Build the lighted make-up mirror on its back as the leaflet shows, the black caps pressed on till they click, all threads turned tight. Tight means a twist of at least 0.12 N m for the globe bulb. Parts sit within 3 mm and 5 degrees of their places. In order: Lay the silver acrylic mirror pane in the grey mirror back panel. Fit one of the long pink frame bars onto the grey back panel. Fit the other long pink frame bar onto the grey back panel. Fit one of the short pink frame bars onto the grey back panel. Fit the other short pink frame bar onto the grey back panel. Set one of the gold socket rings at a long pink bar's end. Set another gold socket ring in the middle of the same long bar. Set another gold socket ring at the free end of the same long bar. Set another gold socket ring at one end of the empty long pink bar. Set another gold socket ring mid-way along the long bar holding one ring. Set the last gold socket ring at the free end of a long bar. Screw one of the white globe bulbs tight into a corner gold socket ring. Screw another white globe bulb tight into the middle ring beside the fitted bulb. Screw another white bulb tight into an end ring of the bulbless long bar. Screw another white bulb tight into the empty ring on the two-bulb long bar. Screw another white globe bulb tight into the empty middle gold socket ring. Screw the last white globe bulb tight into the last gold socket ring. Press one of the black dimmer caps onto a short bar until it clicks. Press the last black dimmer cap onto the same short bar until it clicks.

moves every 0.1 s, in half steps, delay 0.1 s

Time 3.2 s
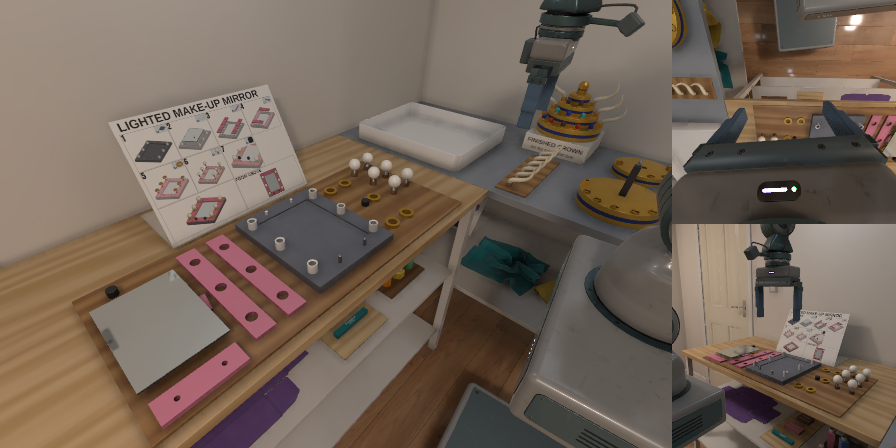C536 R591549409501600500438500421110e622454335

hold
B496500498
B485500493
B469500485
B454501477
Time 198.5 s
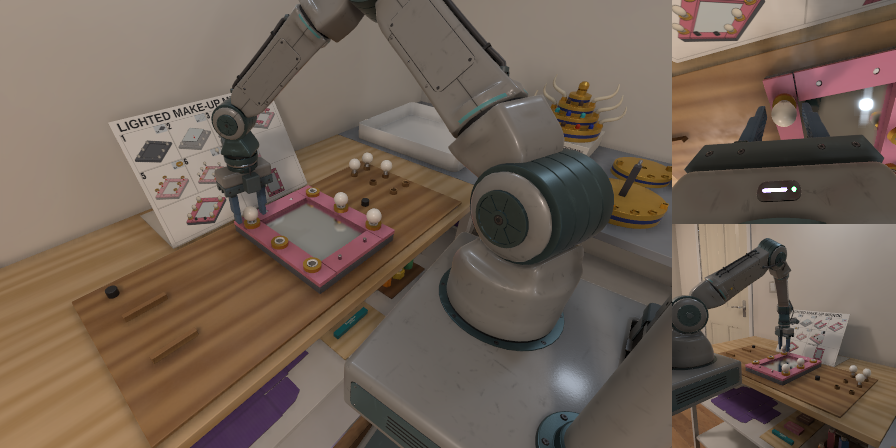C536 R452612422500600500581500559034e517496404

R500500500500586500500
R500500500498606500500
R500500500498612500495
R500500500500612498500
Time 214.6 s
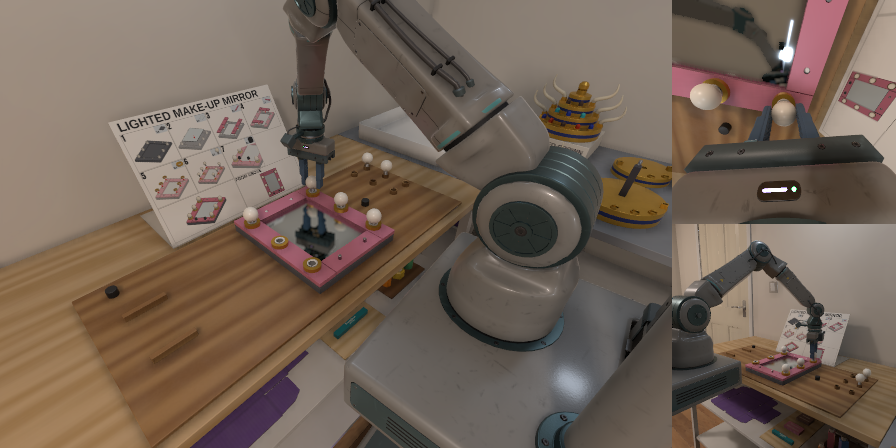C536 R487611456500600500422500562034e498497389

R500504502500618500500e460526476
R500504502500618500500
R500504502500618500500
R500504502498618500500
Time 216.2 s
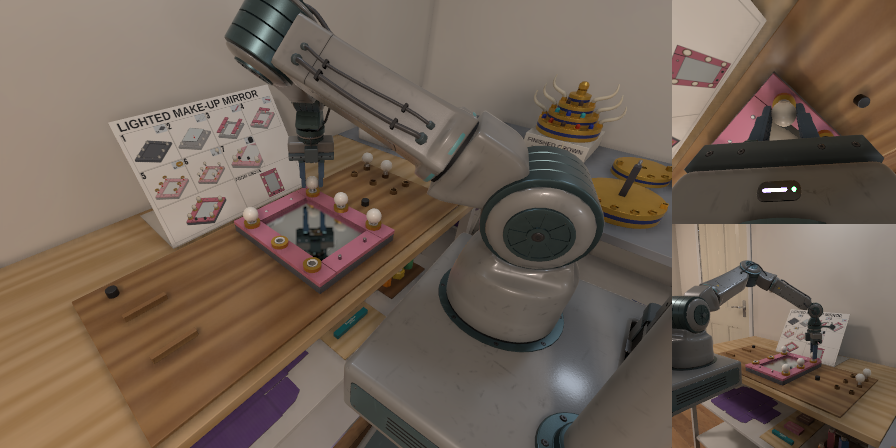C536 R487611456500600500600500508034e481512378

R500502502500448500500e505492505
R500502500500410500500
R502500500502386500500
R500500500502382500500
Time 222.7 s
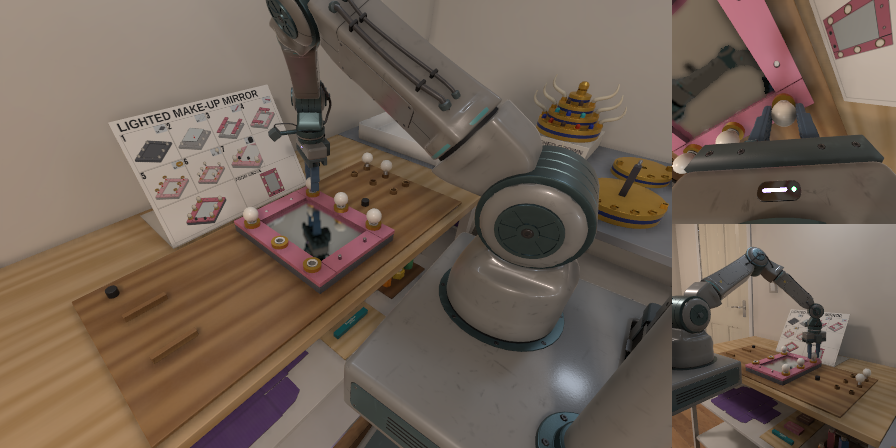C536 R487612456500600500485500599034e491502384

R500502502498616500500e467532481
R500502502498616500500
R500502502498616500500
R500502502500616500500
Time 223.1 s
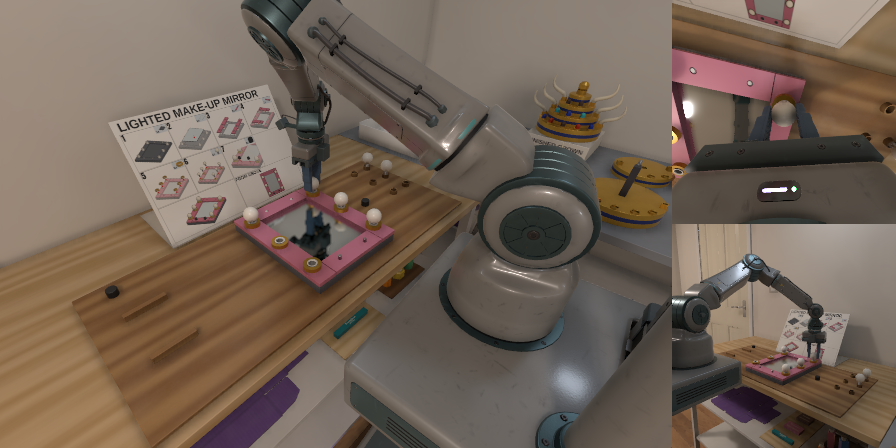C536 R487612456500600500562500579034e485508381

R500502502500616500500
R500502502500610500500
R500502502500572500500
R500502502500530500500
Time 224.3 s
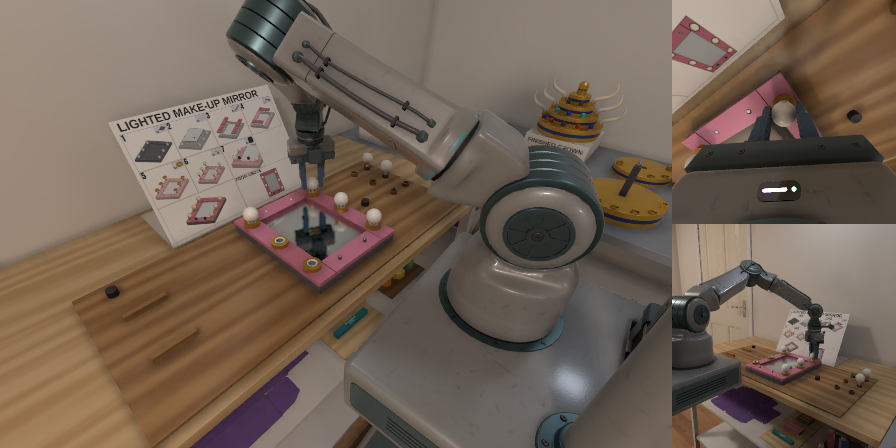C536 R487612456500600500588500548034e484509380

R500502500500380500500
R502500498500382500500
R502500500502382500500
R502500500502382500500
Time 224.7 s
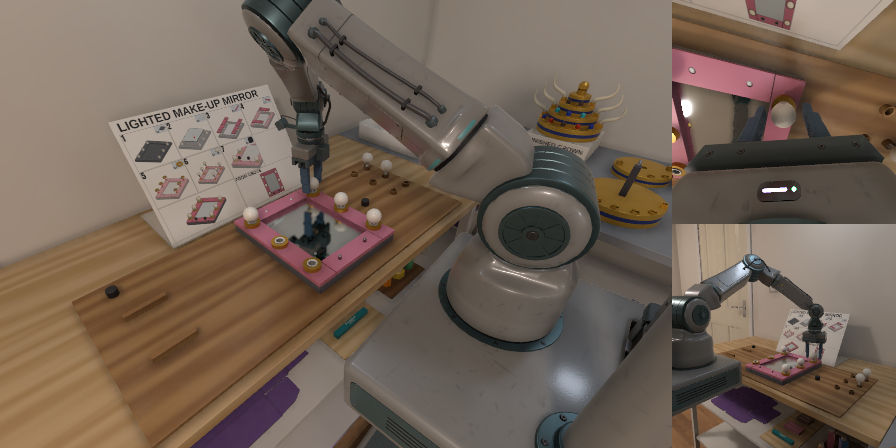C536 R487612456500600500534500594053e488505383

R500500500500384500500
R500500498500384500500e527480519
R500498500500384500500
R500500498500384500500
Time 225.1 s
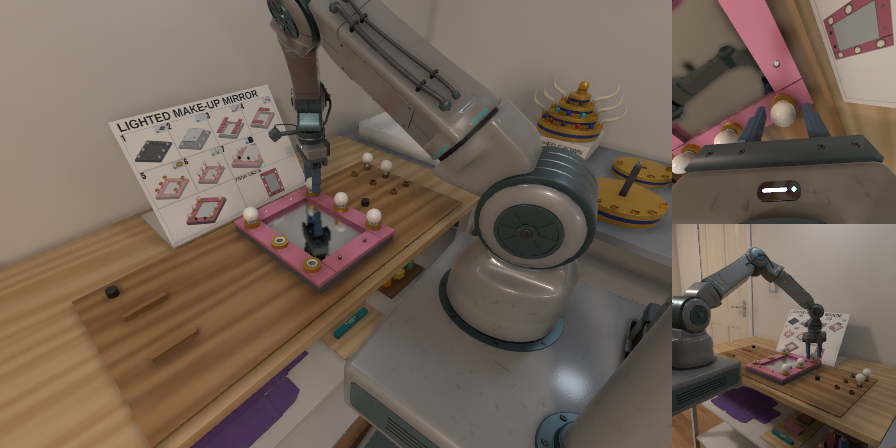C536 R487613456500600500446500584053e495499387

R500498502502384500500
R500500500502384500500
R500498500500384500500
R500500500500384500500
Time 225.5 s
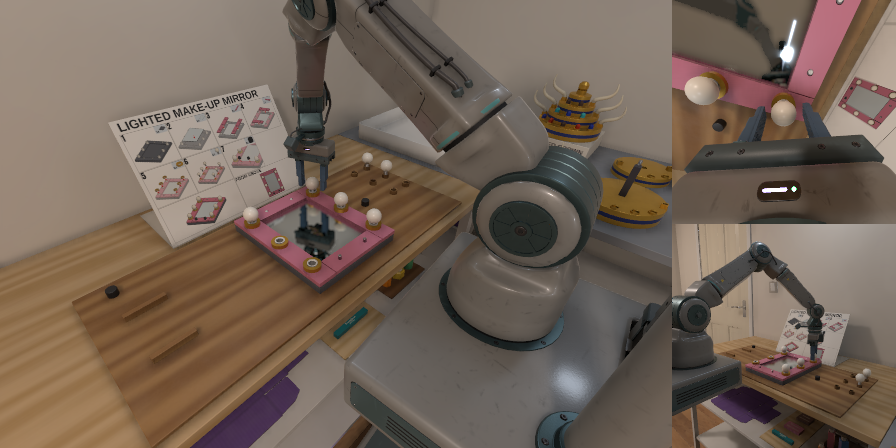C536 R487612456500600500402500518053e502495392

R500500500500384500500
R500500498502384500500
R500500500502384500500
R502500500500384500500
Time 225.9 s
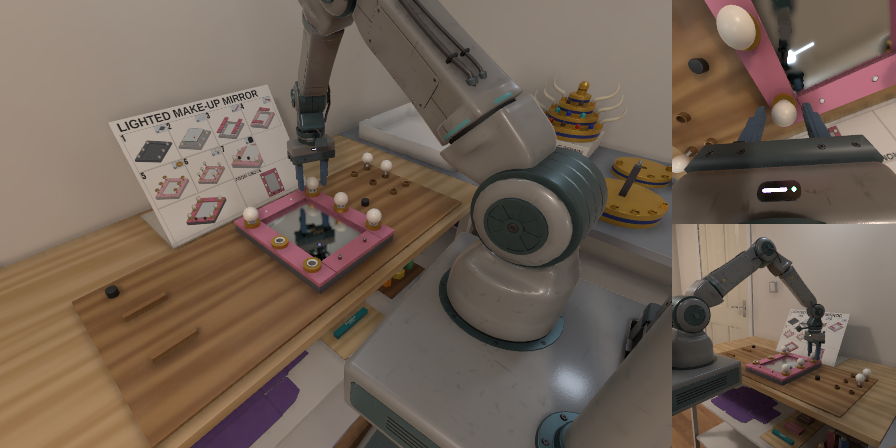C536 R487613456500600500420500440053e510493396

R502500502500384500500
R500500500502384500500e531496518
R500498500502384500500
R500500498500382500500
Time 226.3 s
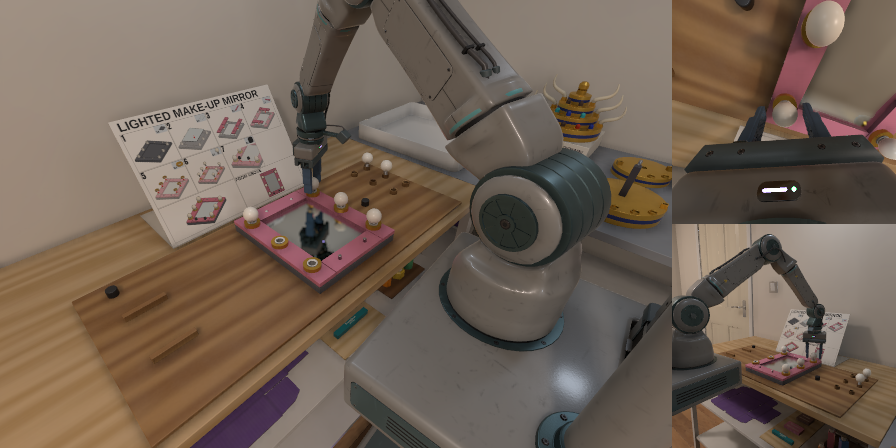C536 R487613456500600500478500402053e516492400

R500500500500384500500
R500500500502384500500
R500500498502384500500
R502500500500384500500
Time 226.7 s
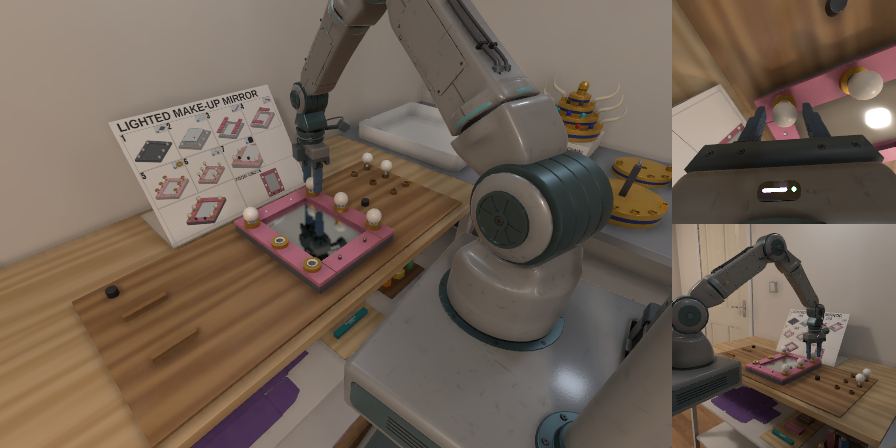C536 R487613456500600500557500418053e523492404

R502500500500384500500
R500500500502384500500
R498500498502384500500e529508518
R500500500500392500500
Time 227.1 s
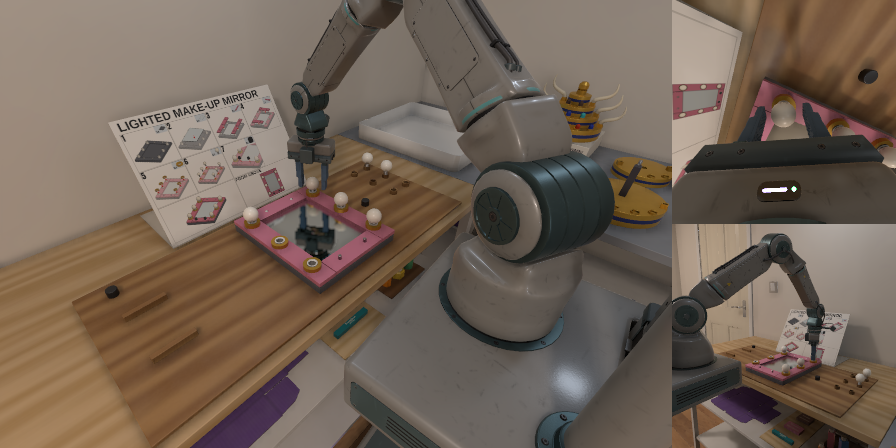C536 R487613456500600500600500495053e532494410

R500500502500430500500
R500500500500470500500
hold
hold
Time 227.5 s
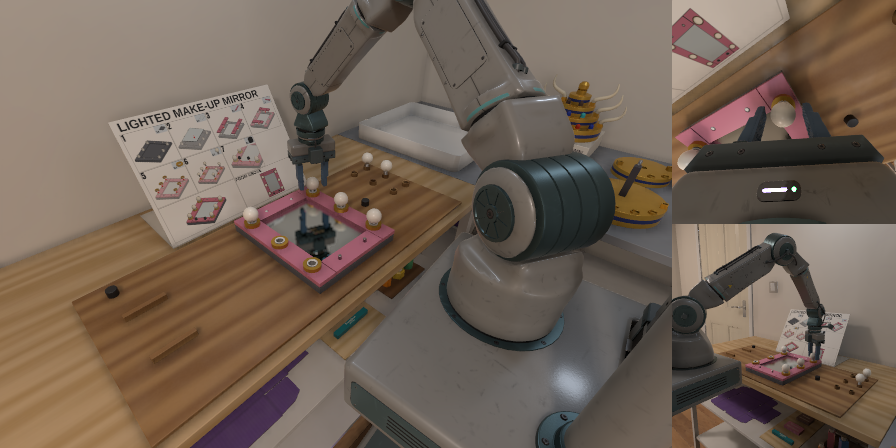C536 R487612456500600500593500537053e535495411

hold
R502500500500506500476
R500500500500516500500
R500500500500550500500
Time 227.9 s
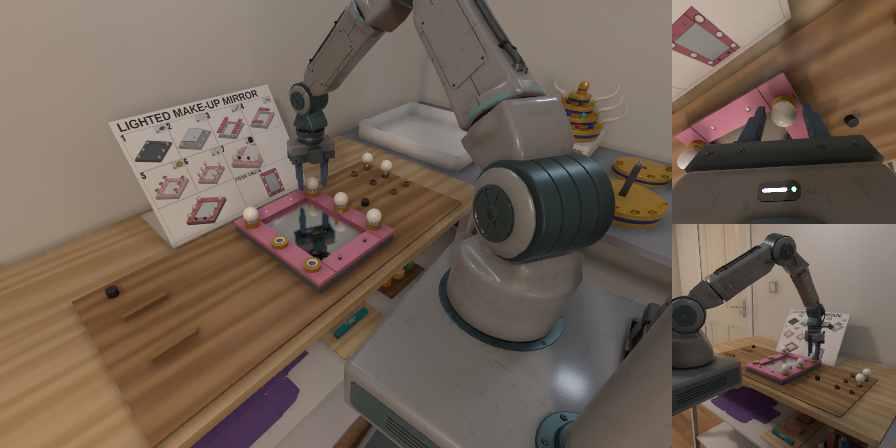C536 R487613456500600500593500535053e534495411

R500500502500586500500
R500500502500608500500
R500500502500612500494
R500500502500612500500
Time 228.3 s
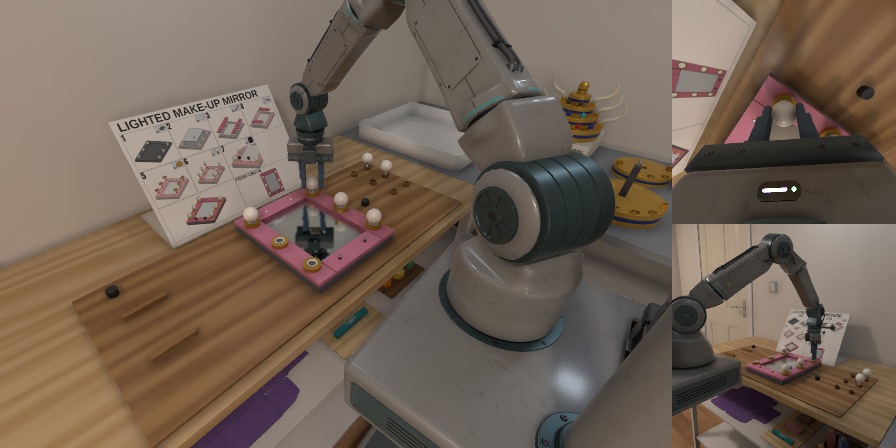C536 R487613456500600500597500476033e528493407

R500500502500612500500
R500500502500612500500
R500500502500612500500
R500500502500612500500e462498476
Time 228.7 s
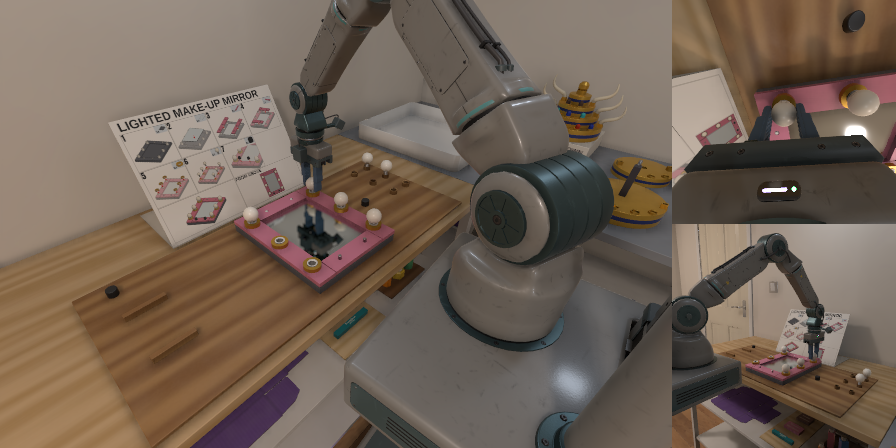C536 R487613456500600500551500414033e521492403

R500500500500610500500
R500500500500610500500
R500500500500612500500
R500500500500612500500
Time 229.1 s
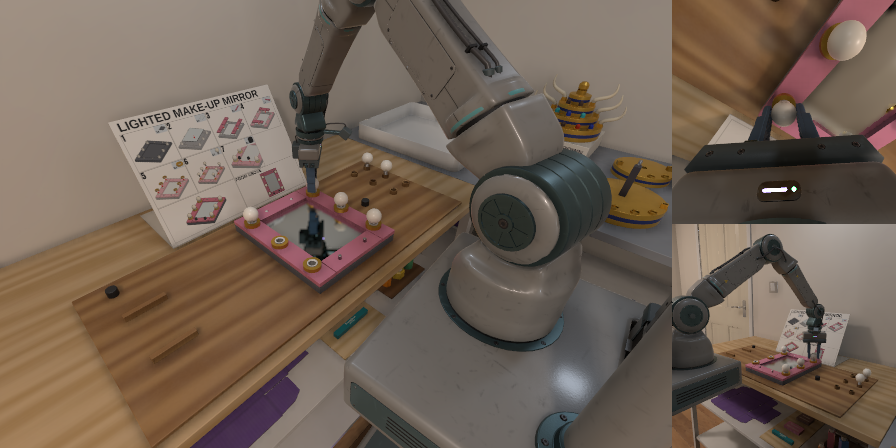C536 R487613456500600500476500403033e514492399

R502500500498612500500
R502500500498612500500
R502500500498612500500e462510476
R500498500498612502500
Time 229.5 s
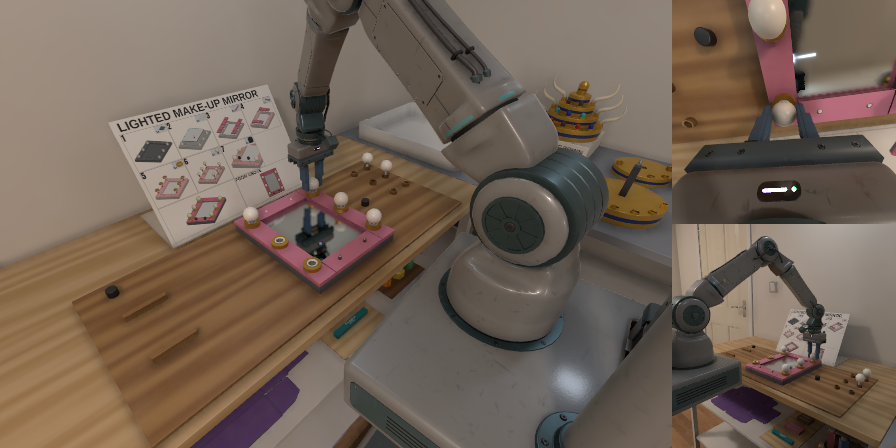C536 R487613456500600500414500448033e507494394

R500498500500612502500
R500498500500612500500
R500500500498612500500
R500500500498610502500
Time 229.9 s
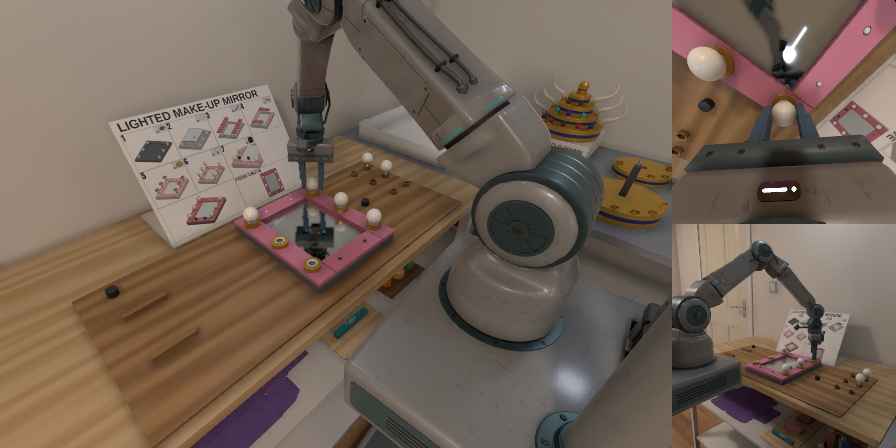C536 R487613456501600500403501524033e500497390

R500498500500610502500
R500498500500612500500
R500498500500612500500
R500498502500612500500e466524477
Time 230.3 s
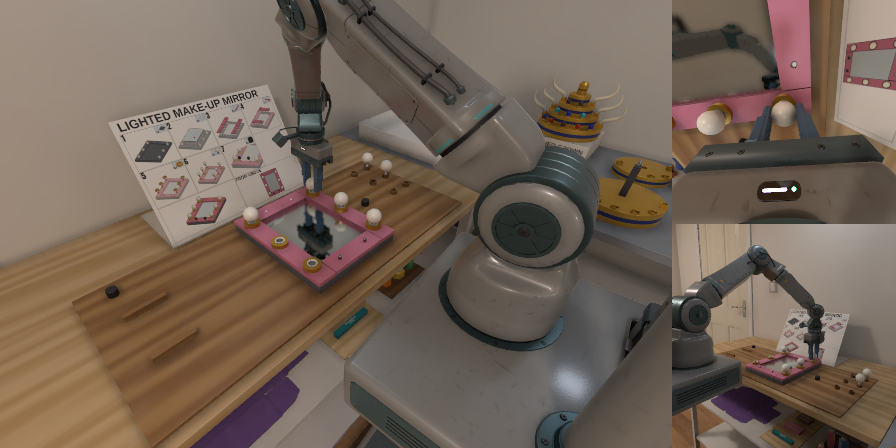C536 R487613456500600500448500586033e494500386

R500498502500612500500
R500498502500612500500
R500498502500612500500
R500498502500612500500
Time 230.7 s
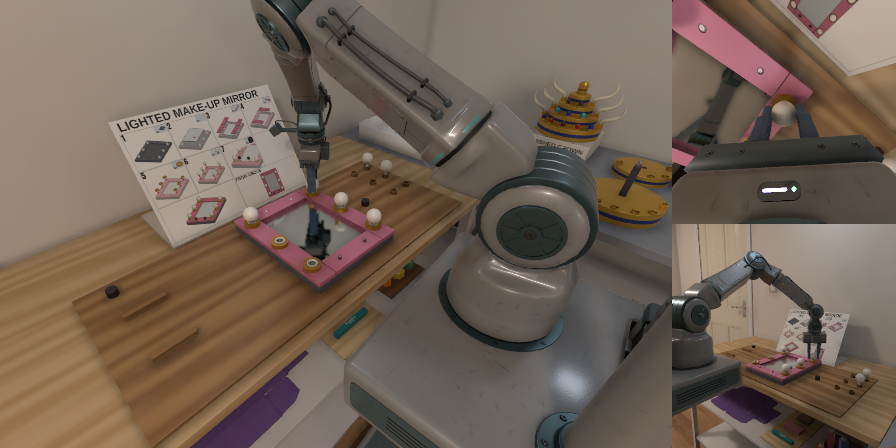C536 R487613456500600500524500597033e488505382

R500498502498612500500
R500498502498612500500e474530485
R500498502500608500500
R500498502500588500500
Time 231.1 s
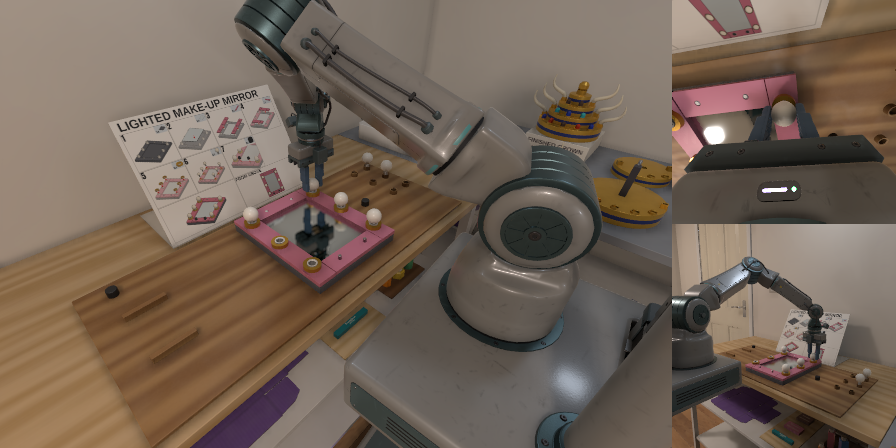C536 R487613456500600500585500552033e482511379

R500498502500564500500
R502500500500546500500
R502500500500532500500
R502500500500518500500
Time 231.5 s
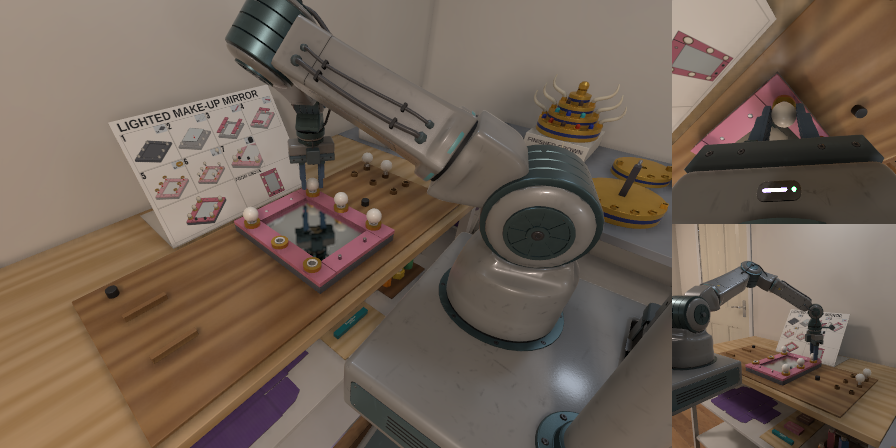C536 R487613456500600500599500513034e481513378

R500500500
R500500500500504500500
hold
hold
R502500500500502500515
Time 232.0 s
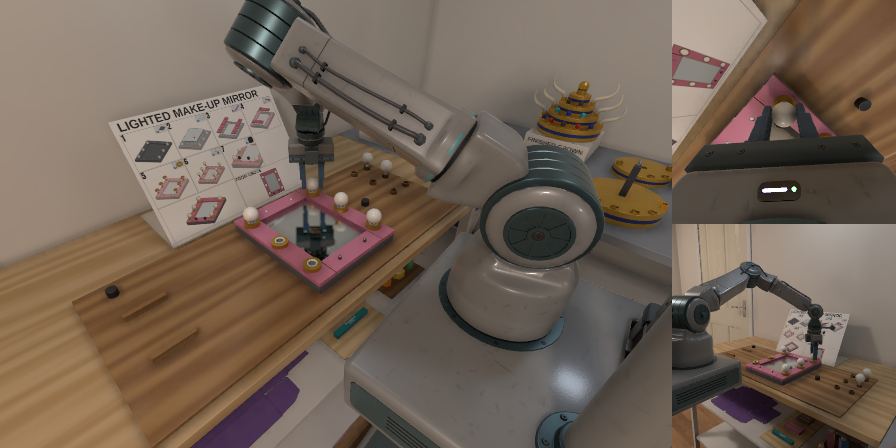C536 R487613456500600500600500509033e481513378

hold
hold
hold
R500490500
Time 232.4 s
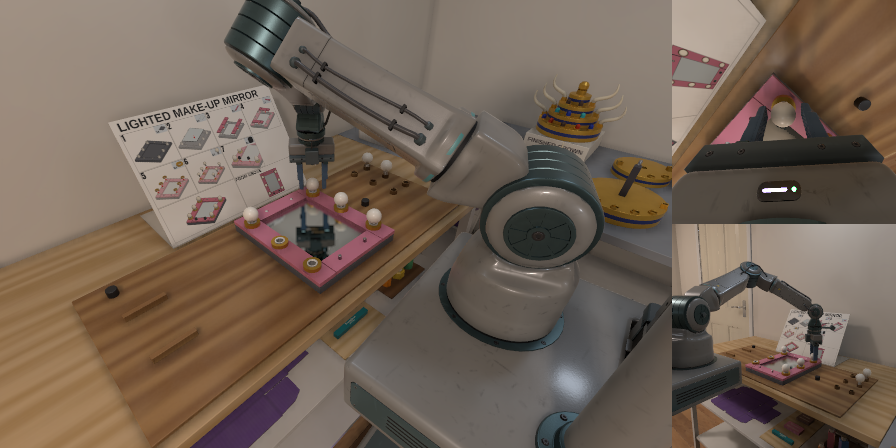C536 R487613456500600500600500508048e481513378

R500474500
R500460500
R500460500
R498472500
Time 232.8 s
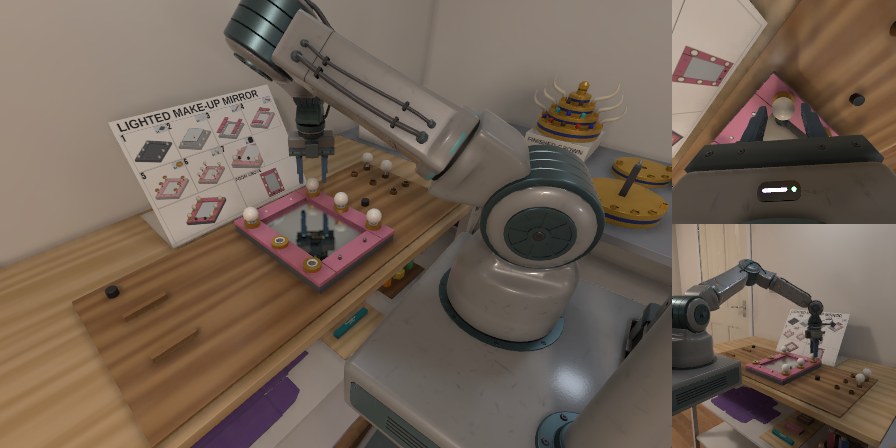C536 R487606456500600500600500508048e482509377

R500488498
hold
hold
hold
R506482509500474500500e508492506
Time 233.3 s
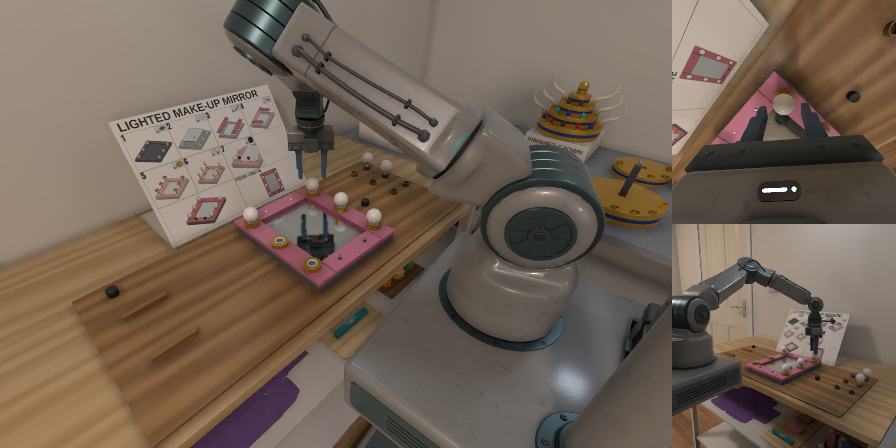C536 R487605456500600500600500508048e482508376

R515468521500446500500e518482516
R532472542500420500500
R548488557500408500500
R554498568500400500500
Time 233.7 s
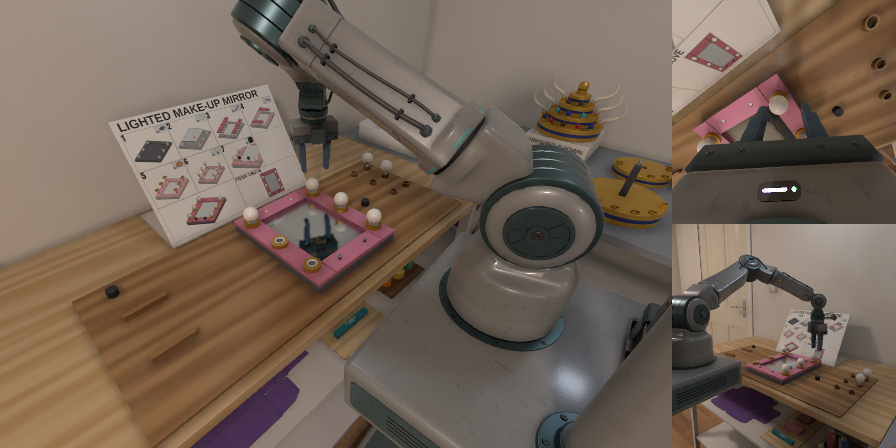C536 R491600462500600500588500547048e488505383

R555498570502398500500
R554500568502398500500
R554500568502398500500
R557500569502398500500e555512563
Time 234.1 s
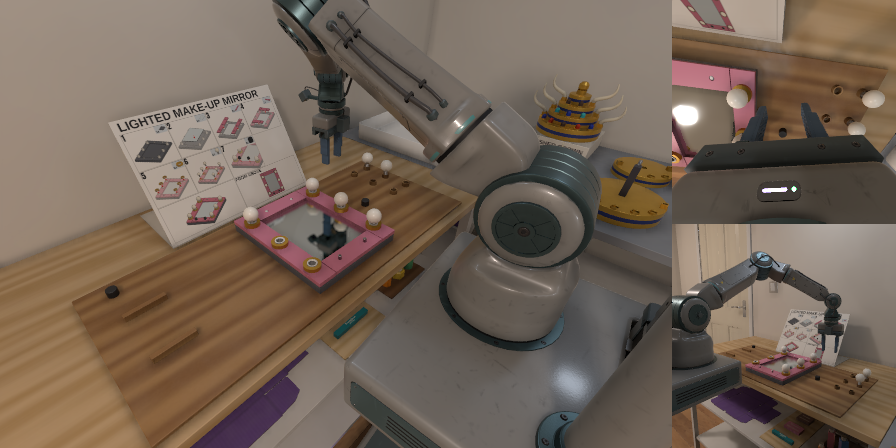C536 R502600475500600500537500593048e499505397

R557500569502398500500e557516561
R554500568500398500500e561520560
R554498568500398500500e565522559
R557500569502398500500e566528557
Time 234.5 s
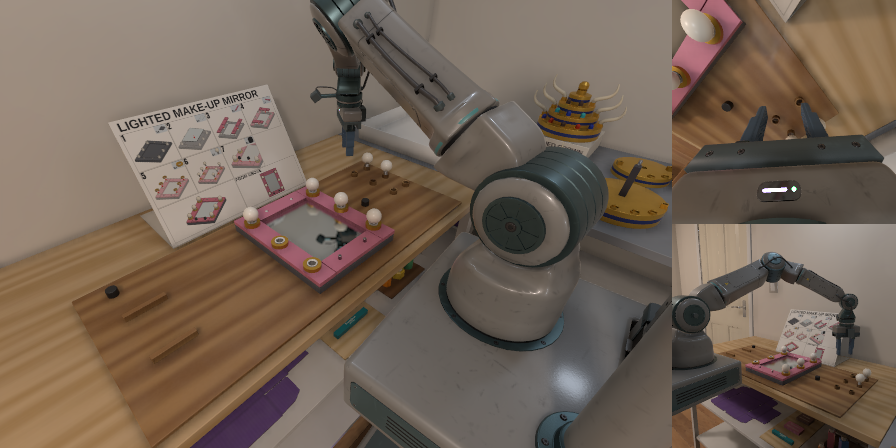C536 R514600489500600500467500594048e512509409

R554502568502398500500e568532555
R549508561502398500500e562536550
R540520550500404500500
R528534533500424500500
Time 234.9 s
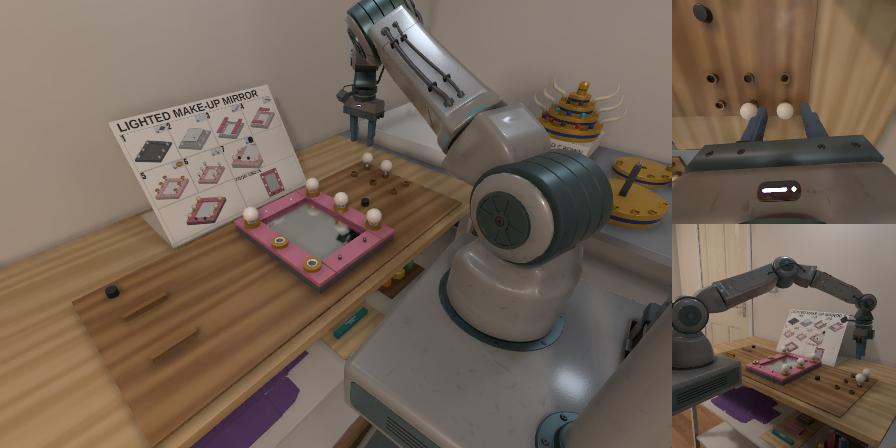C536 R524601502500600500413500549048e524516419

R517540521502446500500
R506532509502468500500
R501518504500484500500
R500508500500494500500
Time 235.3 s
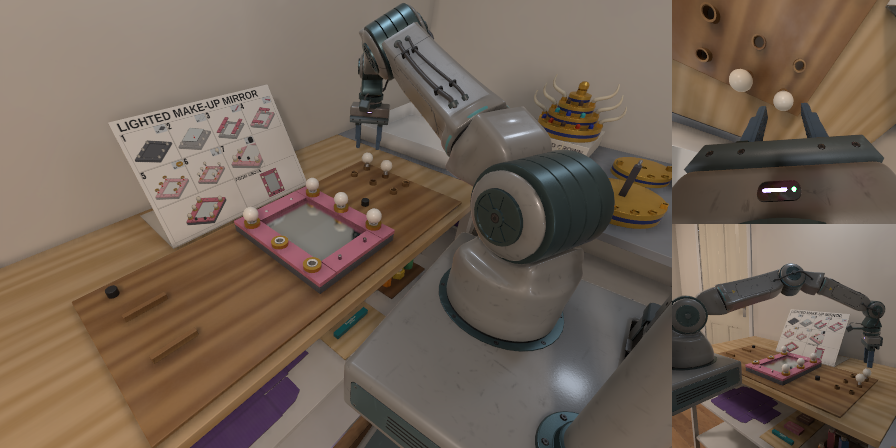C536 R527608506500600500401500517048e528522423

hold
R498500498
hold
hold
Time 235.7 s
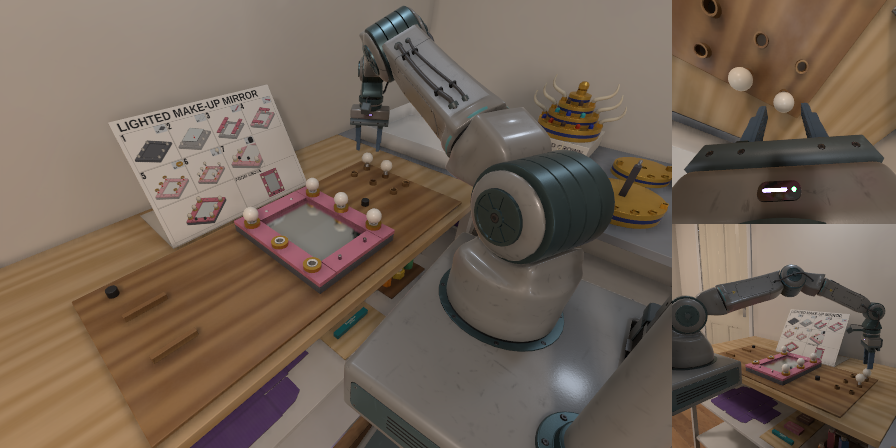C536 R527609506500600500401500515048e528521423

hold
hold
R502524500500498500500
R502546500
R502550500
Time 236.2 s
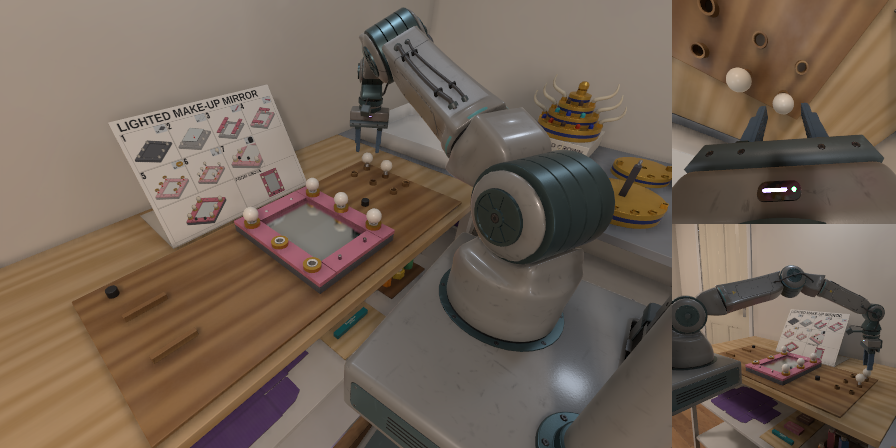C536 R527612506500600500401500515048e528522423

R502534500
R502516500
hold
hold
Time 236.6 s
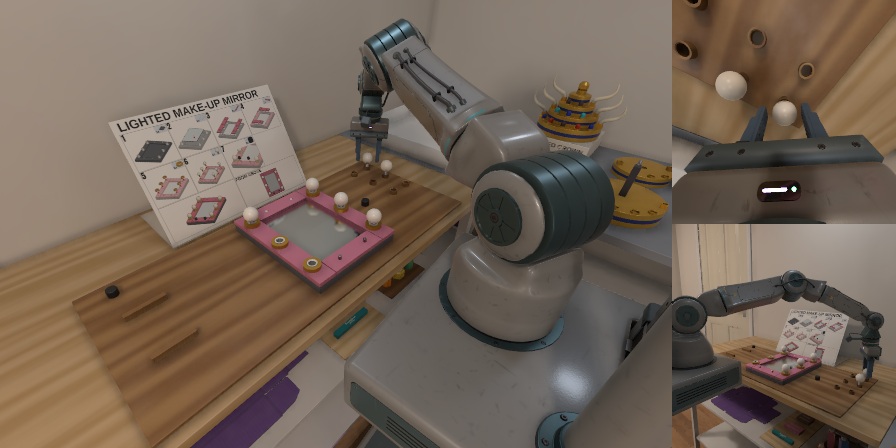C536 R528618506500600500401500515048e528526424

R500498500500500500483
hold
hold
hold
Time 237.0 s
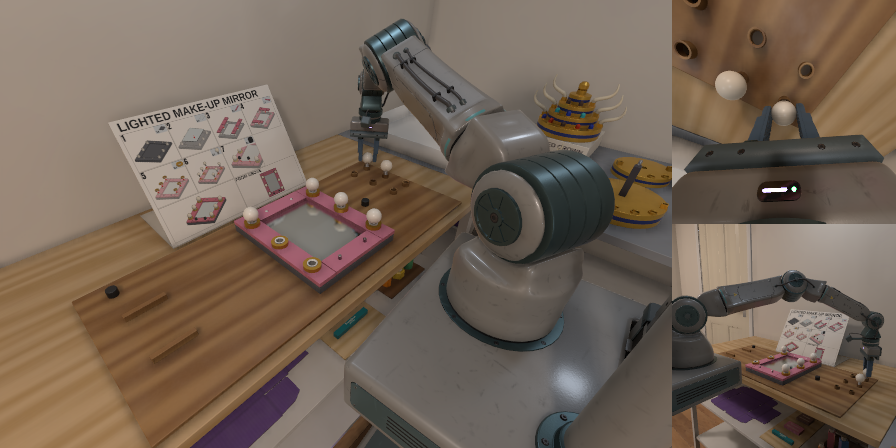C536 R528618506500600500401500515034e528526424

hold
R500500500500500500497
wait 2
R500466500500490500500
R500430498500476500500
R497402495500456500500
R493404485500442500500
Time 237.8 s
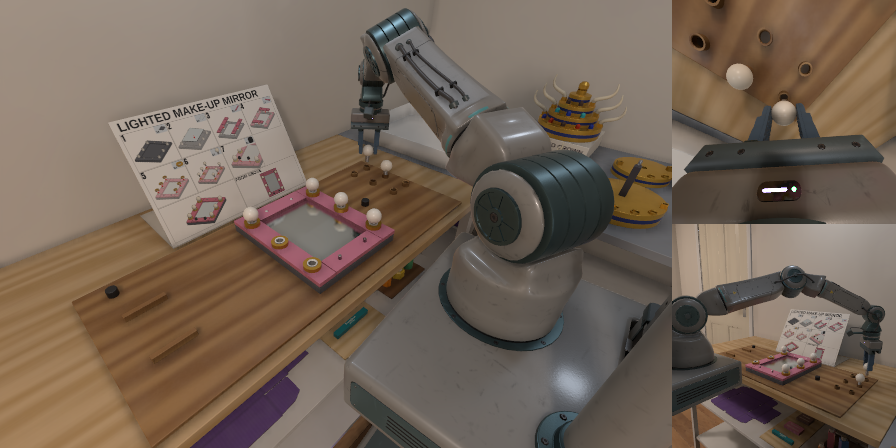C536 R528609506500600500400500504034e528522423

R486422474500434500500
R479446462500434500500
R472472449500434500500e481440461
R466488440500432500500e478442458
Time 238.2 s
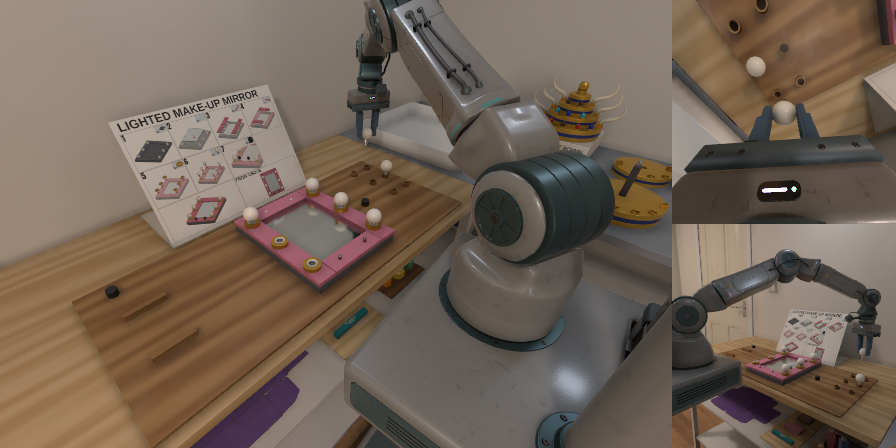C536 R524595499500600500411500454034e528506416

R464496432500432498500e485442458
R462498431500432498500e491444459
R462500431500434500500e495448460
R462500431500434500500e497454460
